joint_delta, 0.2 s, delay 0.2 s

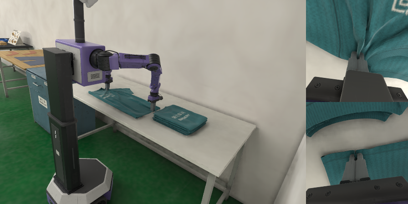R joints 97 40 41 86 -65 -53 -37, 512 -286 15, 1 0 -100, -100 0 -1, 5. L joints 61 55 93 86 -83 -81 -34, 508 320 14, 0 0 -100, -100 1 0, 5. Torso joints 829. Base. Camera -655 -1222 696, 72 58 -38, 65 -75 9

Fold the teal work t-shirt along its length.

R499496500496502498501504 L501497499496501501498504 B500500500
